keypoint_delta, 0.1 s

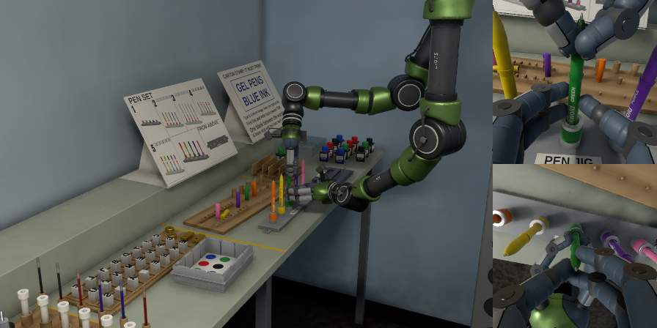R 136 557 1686, 0 100 1, 15 -1 99, 0, tips 0 -8 145, 12 9 147, -12 1 144. L 138 621 1687, -88 18 44, 45 0 89, 7, tips 0 11 145, 12 -13 147, -12 -13 147. Base. Camera 1545, 0 30 95, 100 0 0

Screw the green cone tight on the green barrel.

R499500498488499503510499491t500512495i500484493m500496498 L500500500497500493503500505t500497499i500504499m500505498 B500500500
